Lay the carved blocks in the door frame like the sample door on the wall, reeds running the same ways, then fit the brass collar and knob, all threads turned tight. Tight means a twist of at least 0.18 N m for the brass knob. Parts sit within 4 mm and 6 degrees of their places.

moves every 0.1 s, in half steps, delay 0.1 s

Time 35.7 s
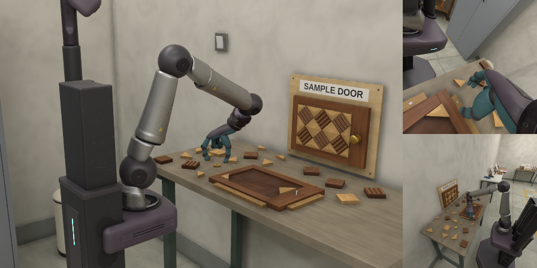C515 R511626642497600501412497547057t515511624i524582625m506583625r490540566l478539560e478534584

R419498638500596498500
R419498638500596498500
R421500636500596498500
R422504632500594498500
R429510621502586498500
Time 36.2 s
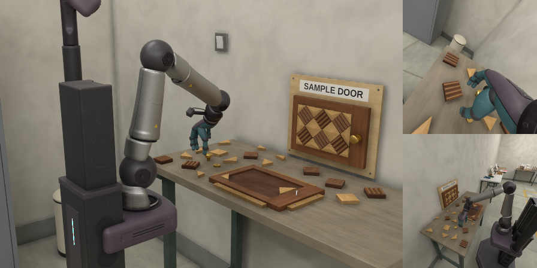C515 R496627670499600499459500591057t515511624i524582625m506583625r490540566l478539560e466531585

R436516611504576498500
R445520596504564498500
R453522581504554498500
R464518562504542498500
R474514545504528498500
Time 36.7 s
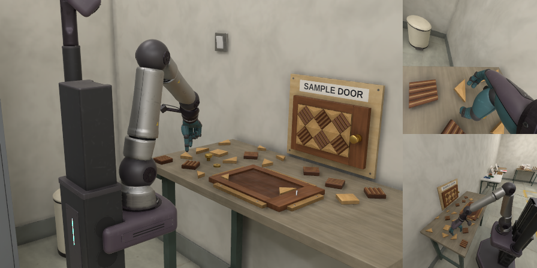C515 R484630691499600498509502600057t515511624i524582625m506583625r490540566l478539560e463531593

R482508526504518500500
R491506513502510500500
hold
hold
hold
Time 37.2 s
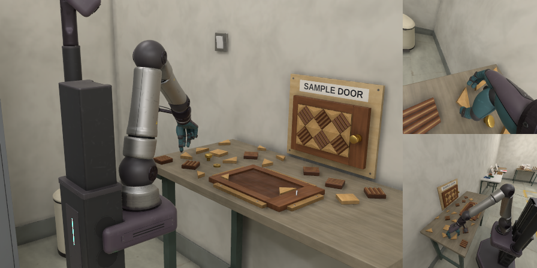C515 R481633698500600500523500597057t515511624i524582625m506583625r490540566l478539560e460532598

hold
R500500498
R500514498
R500528498t500504500i500497500m500496500
R500536496t501506500i500498500m500498500r500500499
R500536496t500503500i500497500m500496500r499500500
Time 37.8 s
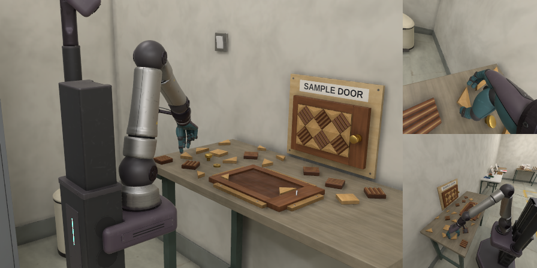C515 R481634698500600500523500597056t515511624i524582625m506583625r490540566l478539560e460533599

R500528496t500505500i500498500m500498500r500500499
R500518498i500495500m500496500r500500501
Rt500504500m500495500
Rt500503500i500496500
Rt500499500i500496500m500501500
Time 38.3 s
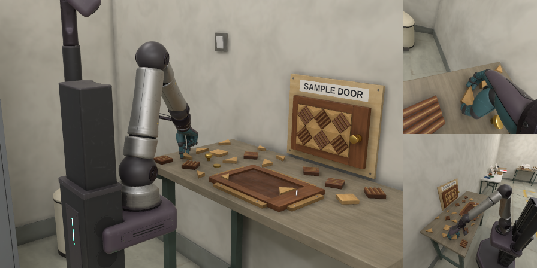C515 R481640698500600500523500597045t515518624i524577625m506577625r490540566l478539560e462534602

Rt500504500i500499501m500499500r500500499
Rt501509499i499498500m500496499r500500497l501501498
R500494498t501514498i499496499m500493498
R500476498t501512498i499495499r500500497l501501497
R502454496t500512498i499493499m500491498r500500497
R513442487r500500497l500500498
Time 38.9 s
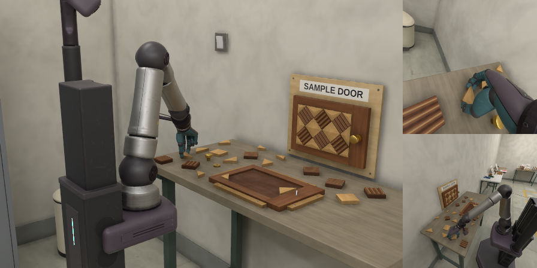C515 R481639698500600500523500597038t516521624i524573625m506576625r490540564l479540557e461533602

R526440475500498500500r500500497l500500498
R548444457500494500500r500500497l500500498
R571448439500492500500
R593462419500490500500i499497500r500501497l500501498
R609478403500488500500t500510498l500501498
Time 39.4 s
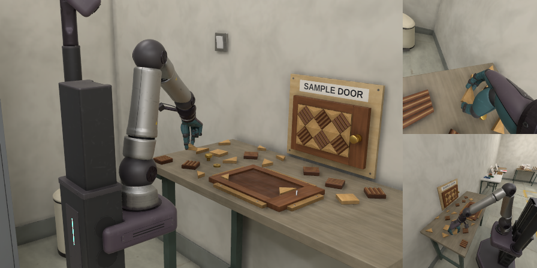C515 R487628692500600500521500598037t515521624i524571625m506576625r490540560l479540554e461531593

R619490396500486500500m501493499r500501498l500501498
R622496392500486500500t500509498m501494499r500501498l500501498
R622496392500486500500t500508499i500498499
R624498390500486500500t500507499r499501499
R624498392500486500500m500494499r499502499
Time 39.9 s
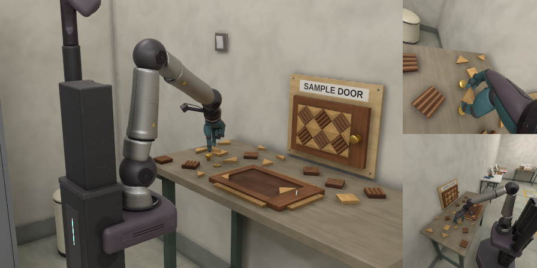C515 R510626672500600500513500599038t515521624i524572625m506576625r490542556l478542551e462530585

R624500390500486500500t500507499i499499500
R624502390500486500500t500508499i499498500e555510505
R624508392500486500500m501493499
R615516399500486500500
R604522408500488500500
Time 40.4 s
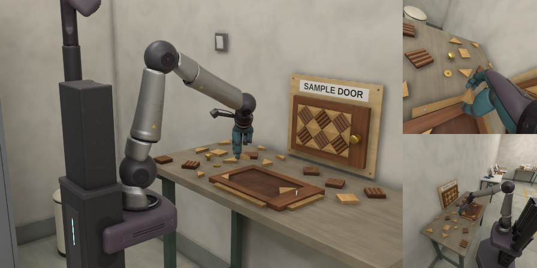C515 R535626650500600500503500600038t515521624i524572625m506576626r490543556l478542551e471532585

R585522424500490498500
R567520439t500507499m500494499r500500501
R546516455500496498500t500506499i499499500m500495499l501499501
R529510471500496500500t500505499r500499502l501499502
R516506482r500499502
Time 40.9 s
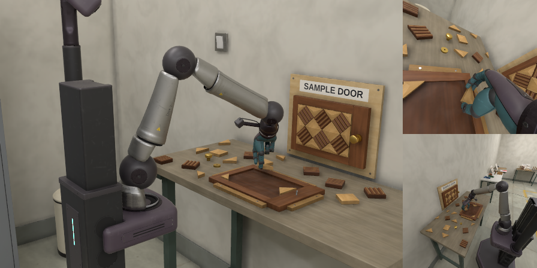C515 R552630636500600500497500600038t515521624i524571625m506576626r490543556l478542551e483536584

Ri499499500r500499502l500500502
hold
hold
Rt500506499
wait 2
R498510500502502498500
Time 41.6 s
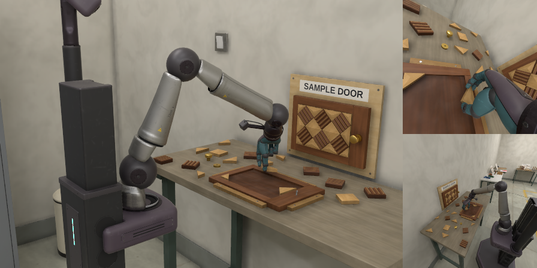C515 R554631633500600500495500600038t515520624i524572625m506576626r490542559l478541554e486537584

R496520502502504496500
R496526502
R498524502502502496500
R500518502502500498500
R502510502t500504500m501496499
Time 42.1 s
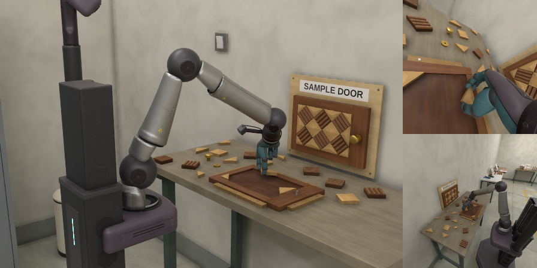C515 R554635634502600501497499600038t515520624i524572625m506576626r490542559l478541554e486537584

R502504502t500501500m500499500
Rt500499500i500501500m500501500
Rt500497500i500504500m500504500
Rt500495500i500506500m500506500
Rt500493500i500511500m501508500r500499503l500500502
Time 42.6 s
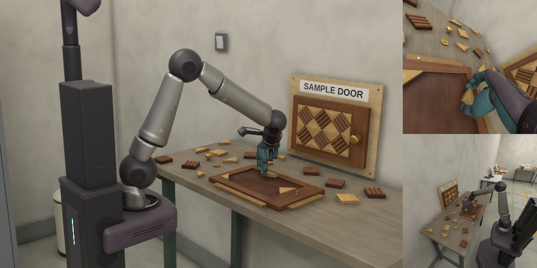C515 R554636634502600501497499600043t515518624i524573625m505577626r490542559l478541554e487538584

Rt500495500i500510500r500498503l500500503
Rt500498500i500505500m501505500r500498504l501498503
Ri499500500m501503499r500499503l501498503
R500496498i500498500l501499503
Rm500499500r500500502
